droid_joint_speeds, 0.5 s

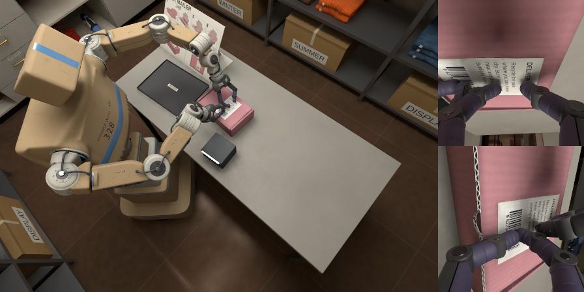R joints 68 -7 -64 62 -52 -41 82, 532 103 80, 49 44 -75, 56 50 66, 0, tips 0 1 140, 0 12 147. L joints 90 23 -90 64 -58 3 -8, 582 151 91, 34 -38 -86, 75 67 0, 20, tips 0 18 145, 0 -19 147. Torso joints 458. Base. Camera 595 -535 1125, -7 41 -91, 100 -3 -9

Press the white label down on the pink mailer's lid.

[0.03, -0.01, 0.04, 0.01, -0.06, -0.01, 0.03, 0.85, 0.000, -0.031, 0.003, 0.000, 0.028, 0.002, 0.01, 0.00, 0.01, 0.01, -0.02, 0.00, 0.01, 0.74, 0.000, 0.013, 0.001, 0.000, -0.010, 0.001, 0.000, 0.000, 0.000, 0.000]
